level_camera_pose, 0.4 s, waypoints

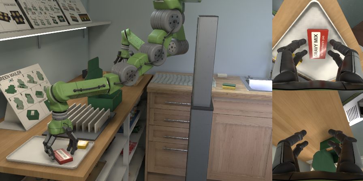R -98 418 2059, -16 99 -6, 70 7 -72, 59, tips 18 -38 146, 18 37 147, -18 38 147, -18 -37 146. L -292 567 1081, -1 100 0, -81 -1 -59, 63, tips 18 40 147, 18 -39 146, -18 -39 146, -18 40 147. Base. Camera 1477, 1 27 96, 100 -2 0
R476604765484599494570507428059t500500500i500500500m500500500r500500500 L427642520499600500419499441063t500500500i500500500m500500500r500500500 B500500500

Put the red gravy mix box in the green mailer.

R476604765484599494570507428060 L427643520498600499419498441066t500501500i500499500m500499500r500502500
